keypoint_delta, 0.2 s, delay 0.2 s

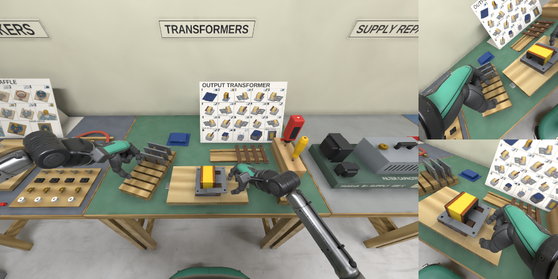R 86 530 302, -41 91 -4, -12 -1 99, 26, tips 16 19 124, 15 75 126, 6 43 74, -10 40 65, -21 40 59. L -245 415 296, 17 98 -4, -26 1 -97, 26, tips 15 -18 125, 15 -75 126, 6 -43 74, -10 -40 66, -22 -39 60. Base. Head 0 42. Camera 584, 0 70 72, 100 0 0

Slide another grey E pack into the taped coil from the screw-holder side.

R497501500502501495501501504t500500500i500500500m500500500r500500501l500500500 L500500500501500504499500496t500500500i500500500m500500500r500500500l500500500 B500500500
